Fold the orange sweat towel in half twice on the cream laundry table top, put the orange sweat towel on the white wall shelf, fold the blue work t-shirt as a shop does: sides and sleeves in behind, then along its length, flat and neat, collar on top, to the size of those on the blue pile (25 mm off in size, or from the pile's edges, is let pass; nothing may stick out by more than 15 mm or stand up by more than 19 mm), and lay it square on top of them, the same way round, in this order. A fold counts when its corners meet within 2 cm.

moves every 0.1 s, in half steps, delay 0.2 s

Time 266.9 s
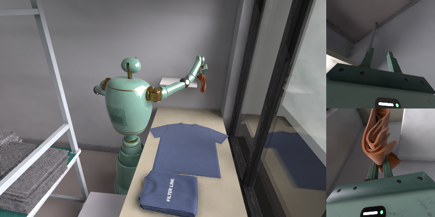C528 R603661727529585544404527510014e549652655 L422766725535591524444500583039e333697715

R500500500
hold
R498498500500500498500
hold
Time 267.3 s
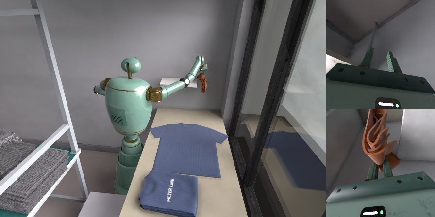C528 R603661727529585544404527510014e549652655 L422766725535591524444500583039e333696715

hold
hold
hold
hold
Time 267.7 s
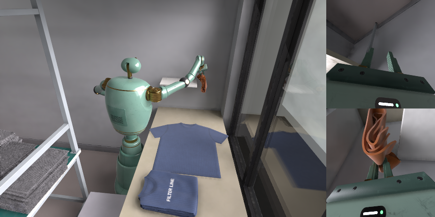C528 R603661727529585544404528510014e549652655 L422766725535591524444500583039e333696715

hold
hold
hold
hold
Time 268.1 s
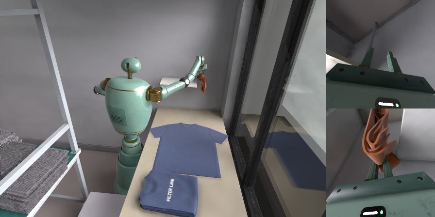C528 R603661727529585544404528510014e549652655 L422766725535591524444500583039e333696715

hold
hold
hold
hold
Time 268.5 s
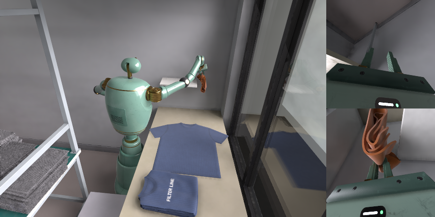C528 R603661727529585544404528510014e549652655 L422766725535591524444500583039e333696715

R492498501500500502500
R484496502501500506500
R475496506502500512500
R465496507502500516500
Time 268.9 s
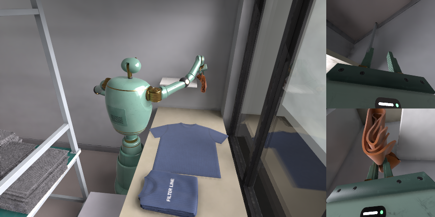C528 R602661728527585544404525510014e548652655 L422766725535591524444500583039e333696715

R457496508501500520500
R451496509501500522500
R449496507503500524500
R448500506501498524500
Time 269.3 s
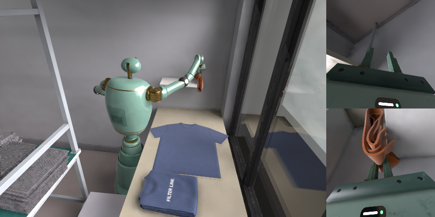C528 R593660730516588545401512511014e547651657 L422766725535591524444500583039e333696715

R450500505501498524500
R448500506501500522500
R448500504503500520500
R450500503503498520500
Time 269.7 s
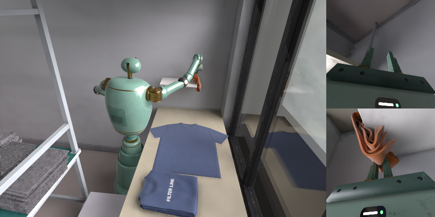C528 R582660731501588547401496511014e546654659 L422766725535591524444500583039e333696715

R450500503501498520500
R448500504501500520500
R448502504501500520500
R450500503503498520500e509514491
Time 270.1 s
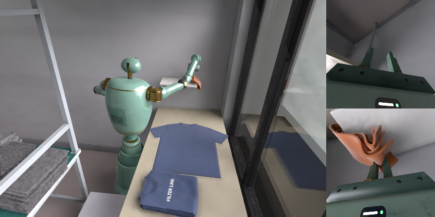C528 R571660732489587548402482511013e545658660 L422766725535591524444500583039e333696715

R450502503503498520500e510514488
R450502503501500518500
R452502503500500516500
R452502505502498514500
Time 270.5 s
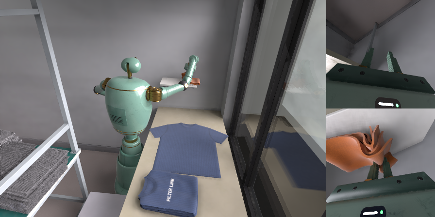C528 R560661733478584549405469511013e547662658 L422766725535591524444500583039e333696715

R452504505502498514500
R452506503502500514500
R452506503502500514500
R454506503500500514500
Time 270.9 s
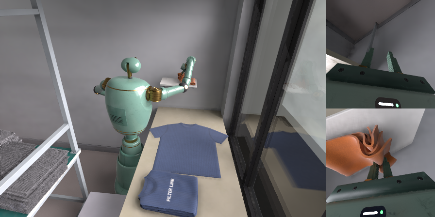C528 R549662735470581551409460510013e547667658 L422766725535591524444500583039e333696715

R458506504500498512500
R462504503501498510500e493522505
R472502502501500508500
R480502501501500506500
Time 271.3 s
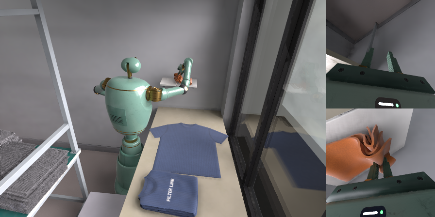C528 R541664736464578551412453509013e546671658 L422766725535591524444500583039e333696715

R490500499
R496500499501500504500
hold
hold
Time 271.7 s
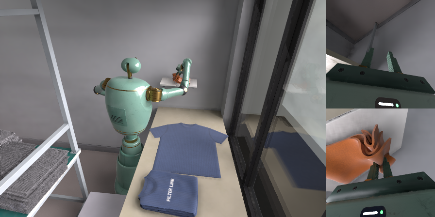C528 R538664736462577551414451509013e546673658 L422766725535591524444500583039e333696715

hold
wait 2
R502492500499498504500
R502488500495496507500
R500486498493494509500
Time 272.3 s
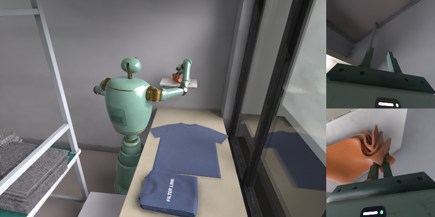C528 R538664736460577551414449509013e546672658 L422766725535591524444500583039e333697715

R500488498493494509500
R502486500493496507500
R502486500493496507500
R500488500493494509500
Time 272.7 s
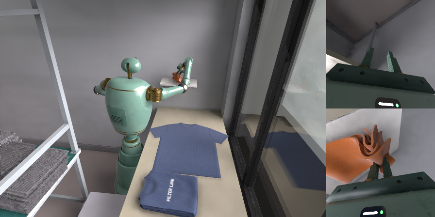C528 R539661736454577545417445509013e545666660 L422766725535591524444500583039e333697715

R500488500495496509500
R500492498497498505500
R500496498
hold
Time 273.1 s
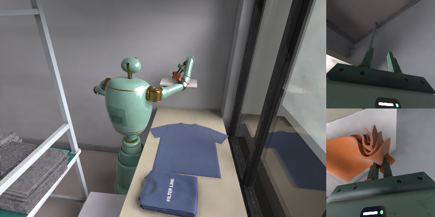C528 R539659736449576540420441509013e544661661 L422766725535591524444500583039e333697715

hold
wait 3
R500502498
R500504500
R502508500500500502500
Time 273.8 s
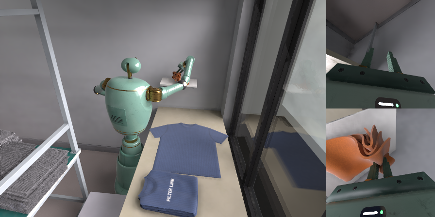C528 R539659736449576540419441509013e544661661 L422766725535591524444500583039e333697715

R502510500
R504514499500500502500
R506516501
R508516501500500502500
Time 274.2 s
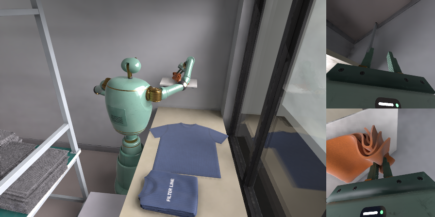C528 R540662736448576540420441509013e545662661 L422766725535591524444500583039e333697715

R508514499
R508514499500500500500
R510514499
R510512501
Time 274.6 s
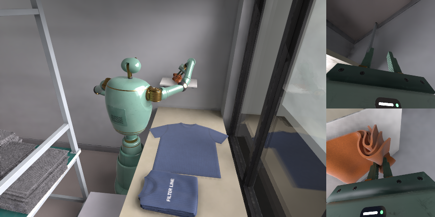C528 R542666736448576540420440509013e545664660 L422766725535591524444500583039e333697715

R510510501500500498500
R508506499
R506504497
hold
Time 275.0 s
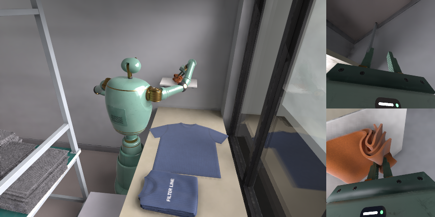C528 R544668736449576540420441509013e545665660 L422766725535591524444500583039e333697715

hold
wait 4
R502504500
R502508500502502498500
R502512500504502497500
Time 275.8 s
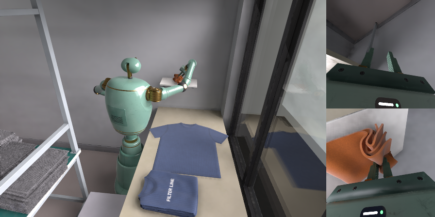C528 R544668736449576540420441509013e545665660 L422766725535591524444500583039e333697715

R504514497504502497500
R502512498503502493500e498522498
R496508499502502488500
R488506502502502484500
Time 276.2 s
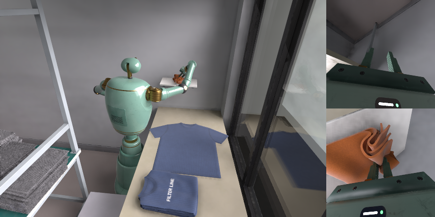C528 R545670736452576543418443509013e545670659 L422766725535591524444500583039e333696715

R484506502502502484500
R482506501500502484500
R484508500500502484500
R484508500500500484500
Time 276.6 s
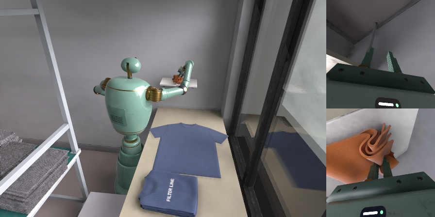C528 R542671737462581545412453509013e545672659 L422766725535591524444500583039e333696715

R486506500500500484500
R486504500500500484500
R486504500500502484500
R486502500500502486500
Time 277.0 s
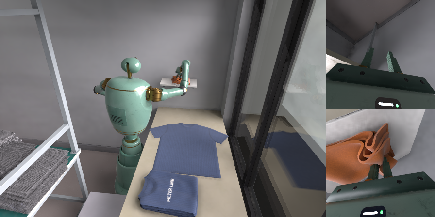C528 R539672737472585545407464509012e545674659 L422766725535591524444500583039e333696715

R488502500500500486500
R490502499500500486500
R490502499500500486500
R492500499501500490500
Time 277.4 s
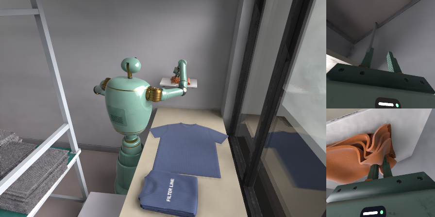C528 R536673737481587545404474510012e544674659 L422766725535591524444500583039e333696715

R494498501499500494500
hold
R500500498500500498500
R500500498
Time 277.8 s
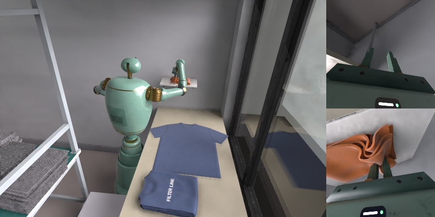C528 R535673737486588545403479510012e544674660 L422766725535591524444500583039e333696715

hold
hold
R498500500502500498500
R498502498501500494500
R496502499501500490500
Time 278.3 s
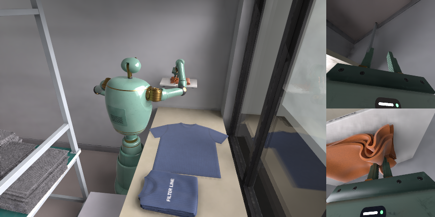C528 R535673737487588546403480510012e544674660 L422766725535591524444500583039e333696715

R494502499500500488500
R492502501500500484500
R492502501502500484500
R492504499502500486500
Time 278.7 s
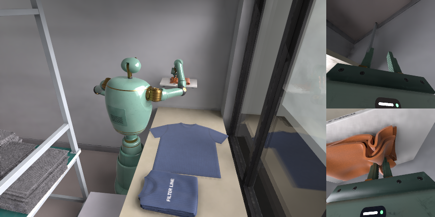C528 R534674737495589546401489510012e544674660 L422766725535591524444500583039e333696715

R494504499500502486500e504494497
R496502501499500490500
R496502501499500492500
hold
